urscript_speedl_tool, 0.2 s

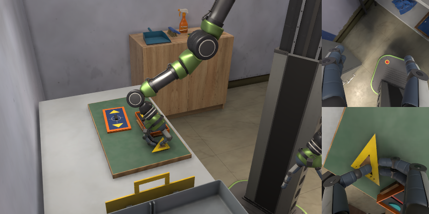R -11 766 992, 13 99 -6, -91 14 39, 13, tips 0 -16 129, 12 14 131, -12 14 131. L 529 782 748, -9 88 -47, -84 19 51, 126, tips 0 75 145, 12 -74 147, -12 -74 147. Camera 1555, 0 50 87, 100 0 0

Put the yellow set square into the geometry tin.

speedl(in_tool([0.000, 0.000, 0.000, 0.00, 0.00, 0.00]), a=5) # right
rq_move(249) # right
set_thumb([0.000, 0.026, -0.001]) # right
set_index([0.000, -0.022, 0.000]) # right
set_middle([0.000, -0.025, 0.000]) # right
speedl(in_tool([0.000, 0.000, 0.000, 0.00, 0.00, 0.00]), a=5) # left
rq_move(0) # left
set_thumb([0.000, 0.000, 0.000]) # left
set_index([0.000, 0.000, 0.000]) # left
set_middle([0.000, 0.000, 0.000]) # left
